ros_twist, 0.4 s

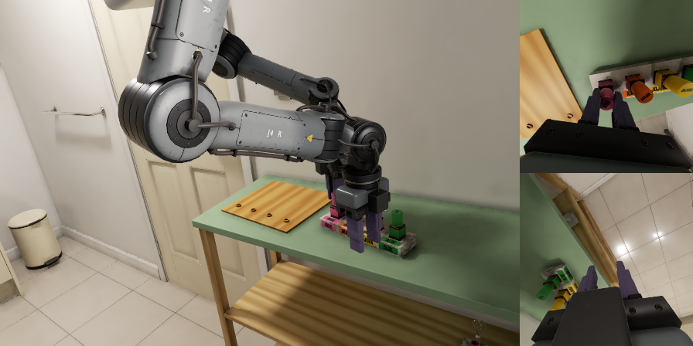R 221 -200 122, 0 0 -100, -100 -7 0, 38. L 356 46 87, 0 -1 -100, -19 -98 1, 24. Base. Camera -231 -683 538, 42 83 -36, 86 -50 -14

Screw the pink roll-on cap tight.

right_twist: {linear: {x: 0.000, y: 0.000, z: 0.000}, angular: {x: 0.00, y: 0.00, z: 0.00}}
right_gripper: {position: 0.038}
left_twist: {linear: {x: -0.001, y: 0.002, z: -0.001}, angular: {x: 0.00, y: 0.00, z: -2.05}}
left_gripper: {position: 0.015}
cmd_vel: {linear: {x: 0.000, y: 0.000}, angular: {z: 0.000}}
